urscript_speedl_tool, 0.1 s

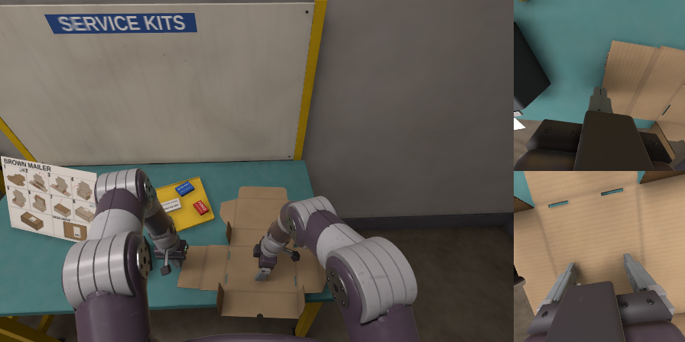R 11 877 412, -27 96 1, 3 0 100, 87. L -278 856 407, 1 100 -1, 100 -1 -4, 0. Base. Camera 895, 0 70 72, 100 0 0

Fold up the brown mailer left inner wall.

speedl(in_tool([0.000, 0.000, 0.000, 0.00, 0.00, 0.00]), a=5) # right
rq_move(19) # right
speedl(in_tool([0.024, -0.018, 0.057, 0.00, 0.00, 0.00]), a=5) # left
rq_move(241) # left
set_base([0.000, 0.000, 0.00])
